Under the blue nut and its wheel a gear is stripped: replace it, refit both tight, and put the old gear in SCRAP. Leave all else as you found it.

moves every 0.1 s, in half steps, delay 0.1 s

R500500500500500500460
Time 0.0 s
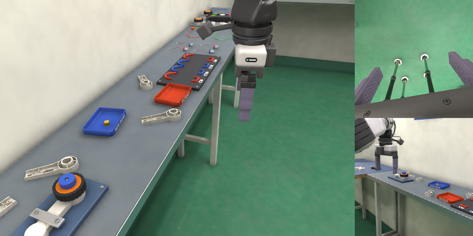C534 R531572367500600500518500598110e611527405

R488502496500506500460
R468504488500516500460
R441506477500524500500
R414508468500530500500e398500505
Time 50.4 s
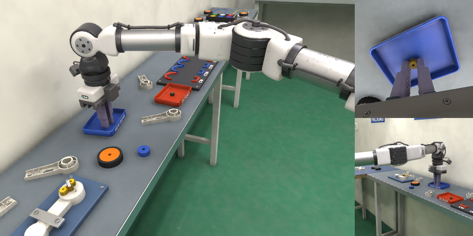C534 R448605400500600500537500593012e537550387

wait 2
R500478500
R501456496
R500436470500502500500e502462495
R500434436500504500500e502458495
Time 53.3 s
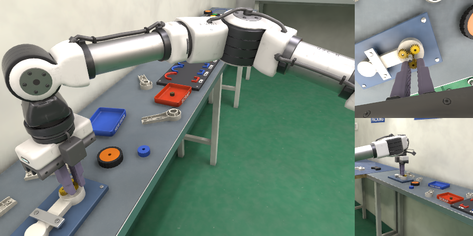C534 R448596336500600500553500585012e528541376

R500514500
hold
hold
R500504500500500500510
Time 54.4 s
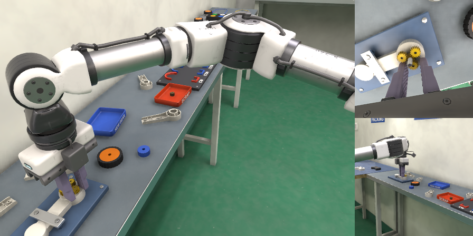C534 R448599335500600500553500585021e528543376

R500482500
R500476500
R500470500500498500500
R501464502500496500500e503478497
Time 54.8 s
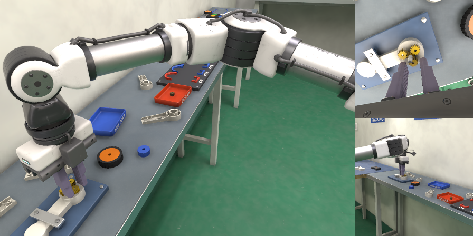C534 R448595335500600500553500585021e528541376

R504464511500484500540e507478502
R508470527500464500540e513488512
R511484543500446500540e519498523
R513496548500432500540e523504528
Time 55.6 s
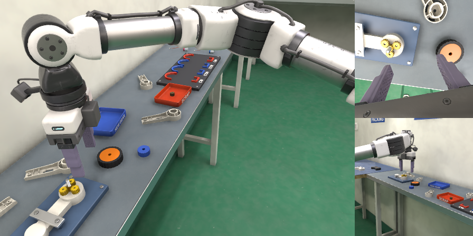C534 R451589348500600500491500600073e534540382

R514512550499404498500e522514524
R514516550501404497500
R513516548502408499500
R512520540500412500500e523516522
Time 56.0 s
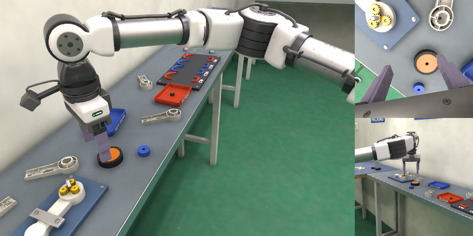C534 R454591358500600500431500573073e539543387

R510522533500418500500
R506524521500426500500
R502522512500442500500
R502518506500462500500
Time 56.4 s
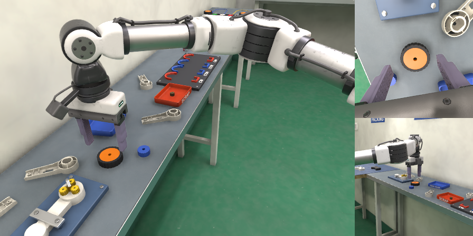C534 R457596365500600500403500524073e542546391

R500510500500478500500
R500506500
hold
hold
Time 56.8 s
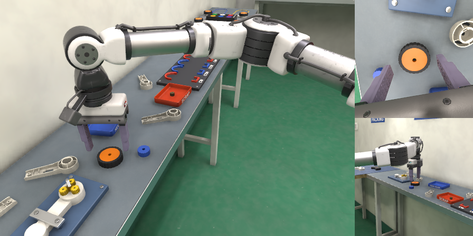C534 R457598366500600500400500504073e542549391

hold
R500518500e503500501
R500534500
R501540502
R500532500
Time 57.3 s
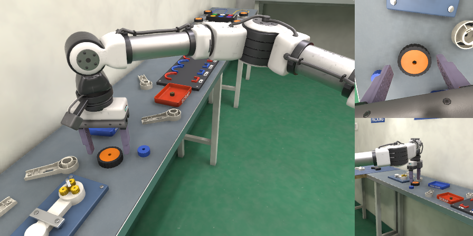C534 R457602366500600500400500505073e543549392

R500518500
R500506500
hold
R500500500500500500460
R500500500500500500460
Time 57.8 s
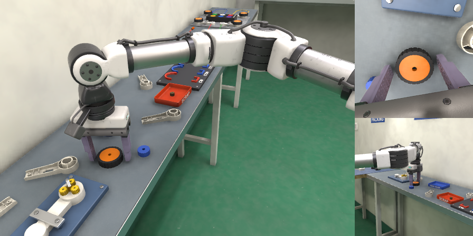C534 R457606366500600500400500505073e543552392

R500500500500500500460
R500500500500500500460
R500500500500500500490
R500500500500500500490
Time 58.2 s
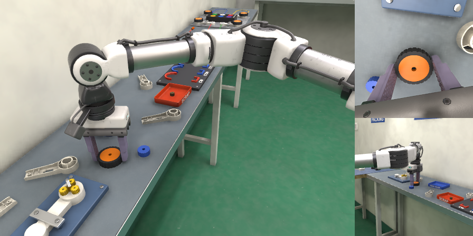C534 R457606366500600500400500505057e543552392

R500500500500500500490
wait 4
R500482500
R499462498
R492438484
R485428465e477462477
R474436439e463462462
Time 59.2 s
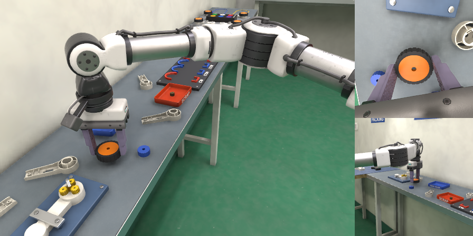C534 R456599365500600500400500505057e542549391

R466452419e453472451
R462470407e447482443
R461476405e448486440
R466494419e455496446
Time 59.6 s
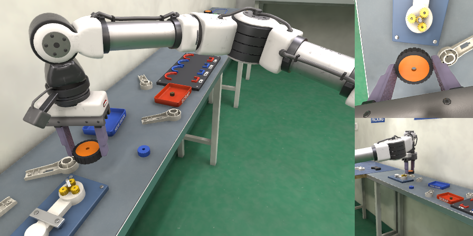C534 R450589350500600500400500505057e533543382

R473510437e466506459
R485526465e482512479
R495526485
R499518498
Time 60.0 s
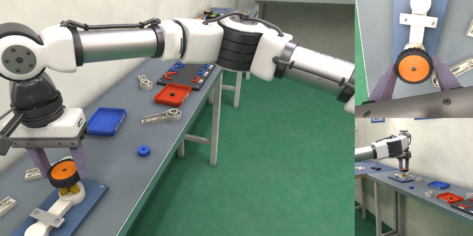C534 R444590337500600500400500505057e526543373

R501506502
hold
hold
R500500500
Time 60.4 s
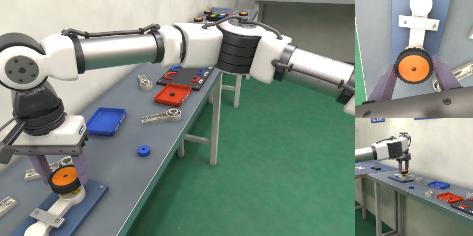C534 R444592337500600500400500505057e526544373

R500502500
R498502501
R499508503
R498518501
R500526500
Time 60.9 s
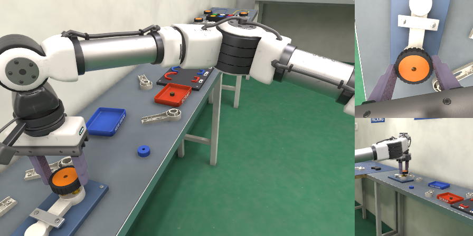C534 R444593337500600500400500505057e526545373

R500528500
R500522500
hold
hold
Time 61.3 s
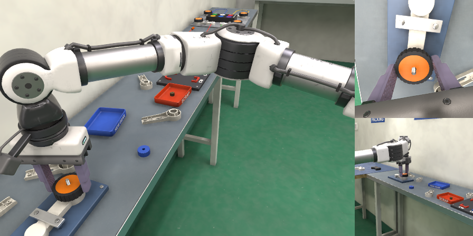C534 R444598337500600500400500505057e526548374

R500504500500500500514
hold
hold
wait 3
R502494499
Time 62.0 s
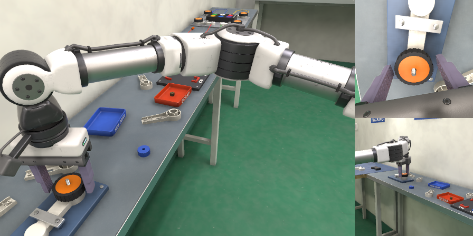C534 R444598337500600500400500505071e526548374

R500476500
R504458505e504474501
R522448524e520470520
R545452548500500500473e542474546
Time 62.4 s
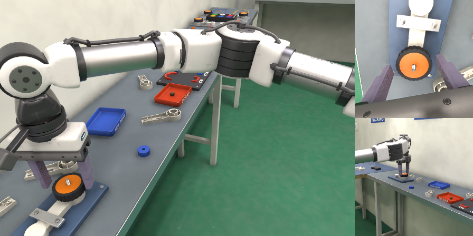C534 R444594337500600500400500505071e526546374

R564476570e563488569
R577500583e577500578
R581516588e586510579
R583518587e588512572
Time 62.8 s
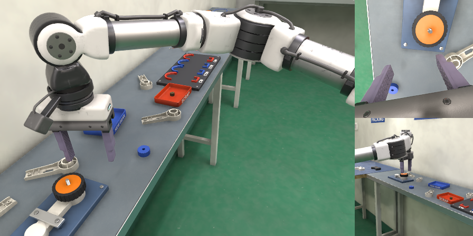C534 R456588350500600500400500505066e537543386

R580524586e589512563
R574530580
R552538556
R527538528
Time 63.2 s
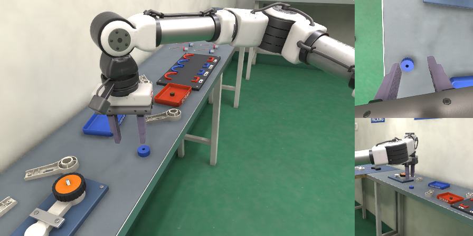C534 R472593367500600500400500505044e555545399

R510526509
R503510503
hold
hold
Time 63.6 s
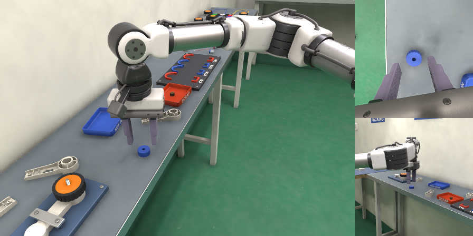C534 R476598370500600500400500505044e560549402

hold
R498518501
R498536501
R500542500
R500532500
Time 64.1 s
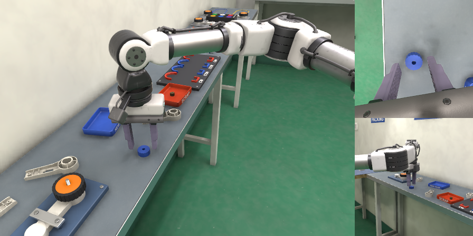C534 R476603371500600500400500505044e560551402

R500518500
Re500496500
hold
R500498500500500500460
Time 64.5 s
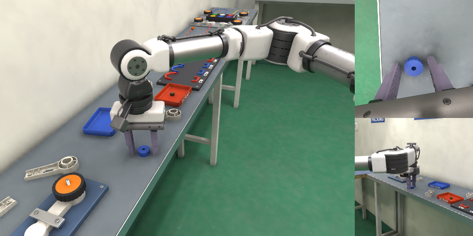C534 R476606371500600500400500505044e560553402

R500500500500500500460
R500500500500500500460
hold
R500500500500500500464
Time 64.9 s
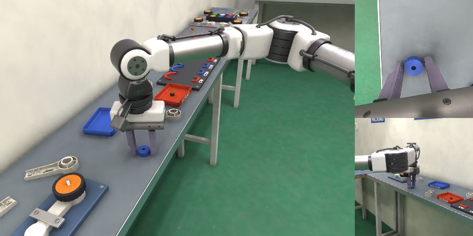C534 R476606371500600500400500505030e560552402

hold
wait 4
R500482500
R497464499
R487440488
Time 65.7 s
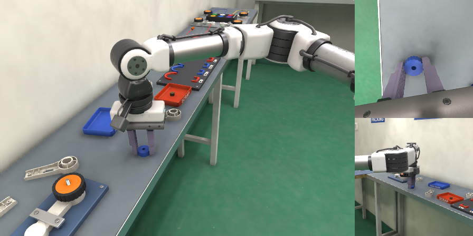C534 R476605371500600500400500505028e560552402

R475430471
R454438451e447462466
R440458435e430470453
R431474427e423480445
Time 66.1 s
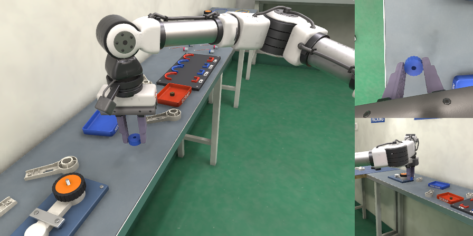C534 R471593365500600500400500505028e554546399

R430480423e423490441
R428482424e425486434
R430484423
R434490428
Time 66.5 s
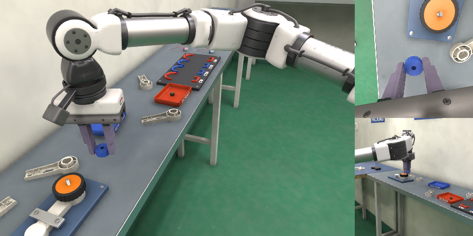C534 R457588350501600500400501505028e538542386

R440498435
R459512457
R480522480
R494518496
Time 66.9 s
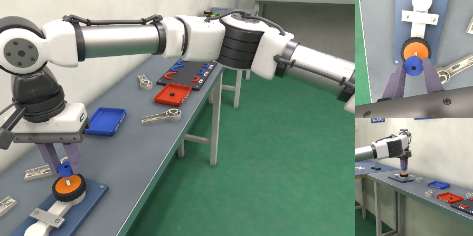C534 R445588338501600500400501505028e526543373

hold
hold
hold
hold
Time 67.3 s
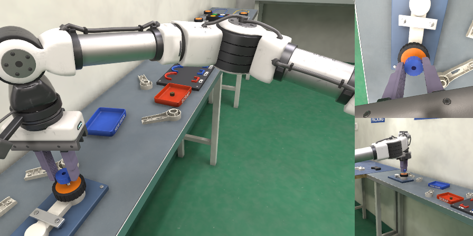C534 R444590337500600500400500505028e526544373

R501502502
R501504502
R501510502
R500514500
R500516500
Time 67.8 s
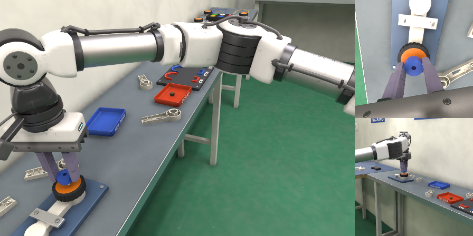C534 R444591337500600500400500505028e526544373

R500514500e503500503
hold
hold
hold
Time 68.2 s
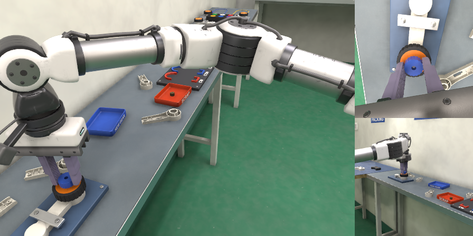C534 R444593337500600500400500505028e526545374

R500504500500516500500
R500504500500538500500
R500504500500572500500
R500504500500598500500e503494501
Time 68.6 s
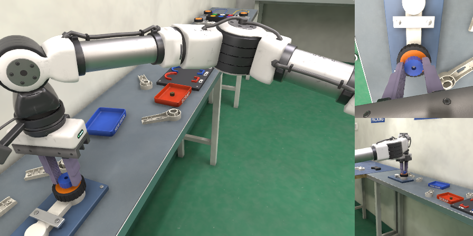C534 R444593337500600500402500521028e526545374

R500504500500614500500
R500504500500618500500e502488499
R500504500500620500500
R500502500500620500500
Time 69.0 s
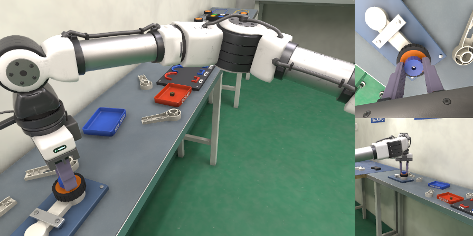C534 R444593337500600500445500584028e526544373

R500502500500618500500e503496501
R500502500501618502500
R500502500501618502500e505490502
R500502500500618500500e504484499
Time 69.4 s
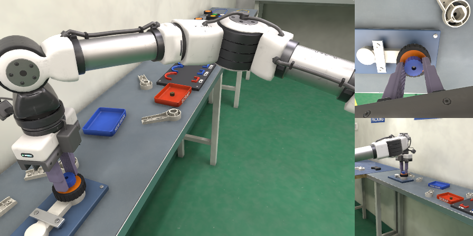C534 R444593337500600500524500597028e526542373

R501502502500618500500
R501502502501618502500
R500502500500618500500e504490501
R500502500500618500500
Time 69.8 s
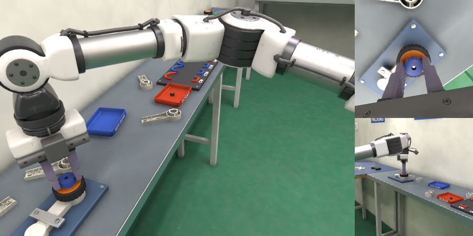C534 R444593337500600500587500549028e526540373

R500502500501616502500e504486501
R501502502500616500500
R501502502500618500500e504486499
R501502502500612500500
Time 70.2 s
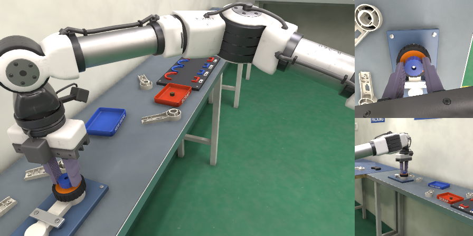C534 R444593337500600499595499470028e527538373

R501502502500572500500
R501502502500530500500
hold
hold
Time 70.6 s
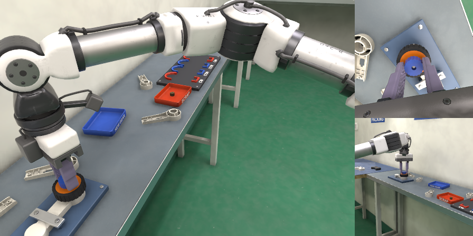C534 R444593337500600499574499433028e527537372

R501502502500500500510
R501502502500500500509
hold
hold
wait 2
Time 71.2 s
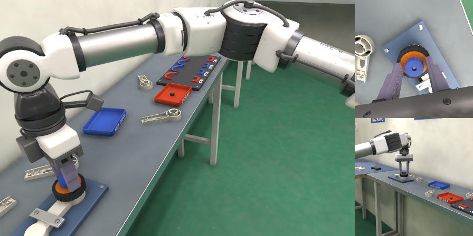C534 R444593338500600499574499433037e527537373

R499500498501496502500
R499498498500482500500
R499496498500462500500
R500498500500430500500e498504501
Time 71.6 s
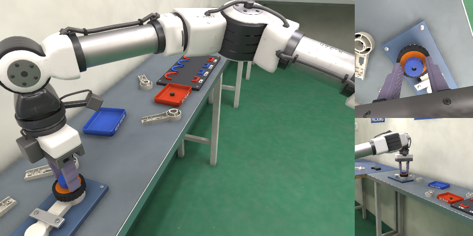C534 R444593337500600500579500439037e527537373

R500500500500400500500
R500500500502384499500e497504499
R500500500500380500500
R500498500500380500500
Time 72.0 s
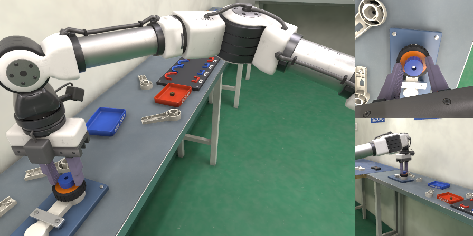C534 R444593337500600500600500503037e527538373

R500500500500380500500e499512503
R500500500502380499500
R500500500500380500500e498506501
R500500500500380500500
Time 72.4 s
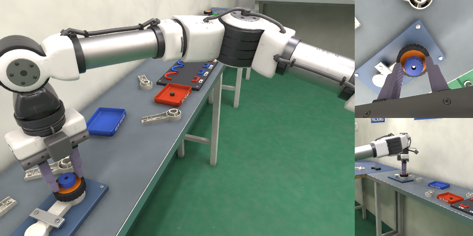C534 R444593337500600500565500576037e526541373

R500502500500380500500e498508501
R500502500502380499500
R500500500502380499500e497506499
R500498500500380500500
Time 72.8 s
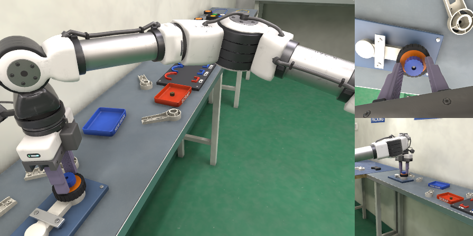C534 R444593337500600500487500599037e526543374

R500500500500380500500e498506501
R500502500500380500500
R500500500502380499500e500506500
R500500500502380499500
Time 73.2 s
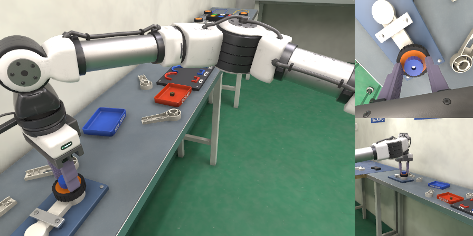C534 R444593337500600500418500557037e526544374

R500498500500382500500e500502500
R500500500500382500500
R500500500500380500500e497502499
R499500498500380500500
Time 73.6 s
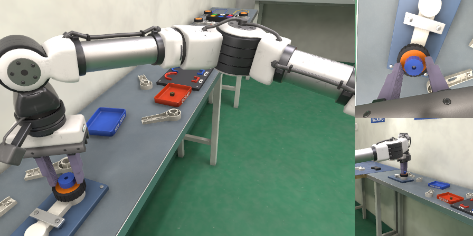C534 R444593337500600500402500478037e526545374

R500500500502380499500e500504500
R500500500502380499500
R500500500500388500500e500500500
R500502500500426500500
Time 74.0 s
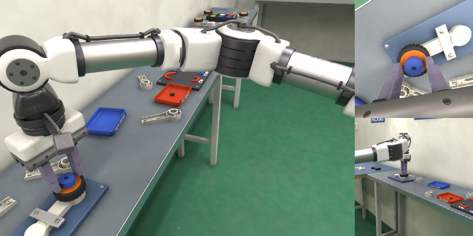C534 R444593337500600500450500413037e525547374

R500500500500468500500
R500500500
R500500500500500500463
hold
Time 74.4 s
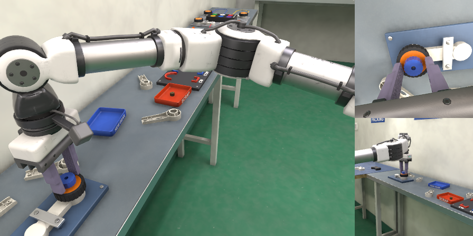C534 R444593337500600500472500404037e525547374

hold
hold
R500500500500504500500
R500500500500518500500
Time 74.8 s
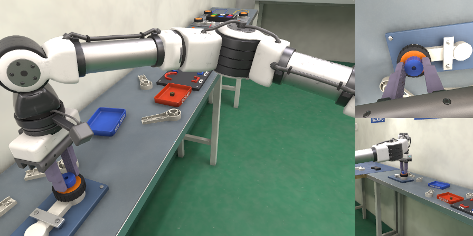C534 R444593337500600500472500404029e526547374

R500500500500536500500
R500500500500570500500e503496501
R500500500500600500500
R500500500500616500500e499492498
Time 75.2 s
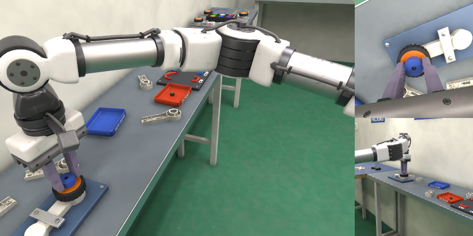C534 R444593337500600500440500420028e526547374

R500500500500620500500
R500500500500620500500e502492499
R500500500501620502500
R500500500501620502500e503492501
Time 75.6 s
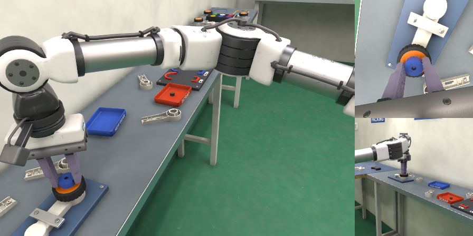C534 R444593337500600500401500490028e526546373

R500500500501620502500
R500500500501620502500e503490501
R500500500501620502500
R500500500501620502500e503490501
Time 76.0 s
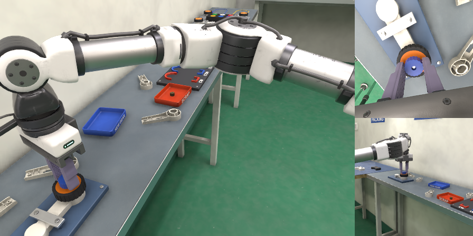C534 R444593337500600500426501567028e526544373

R500500500500620500500
R500500500500620500500e502490499
R500500500501620502500
R500500500500620500500e502488499
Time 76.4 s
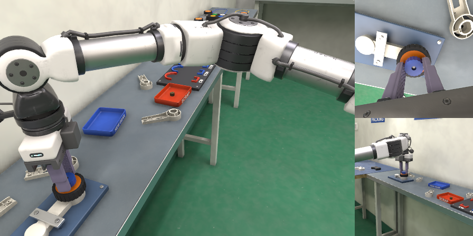C534 R444593337500600500499500600028e526543373

R500500500500620500500
R500500500500620500500e502490499
R500500500500620500500
R500500500500620500500e504486499
